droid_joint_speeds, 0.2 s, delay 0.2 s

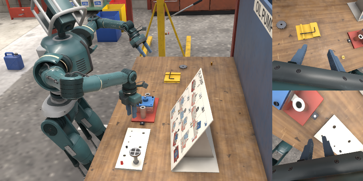R joints 111 50 -118 115 -82 74 7, 409 -212 955, -1 -1 -100, 81 -59 0, 26. L joints 89 99 -85 130 -92 53 7, 409 347 1033, 58 -27 -77, -43 -90 0, 59. Torso joints 400. Base. Camera 680 -1291 1743, -19 84 -51, 98 17 -8

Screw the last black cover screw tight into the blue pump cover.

[-0.06, 0.48, 0.01, -0.04, -0.16, 0.10, -2.21, 0.73, 0.00, 0.00, -0.01, 0.00, 0.00, -0.01, -0.01, 0.46, 0.001, 0.000, 0.000, 0.00]
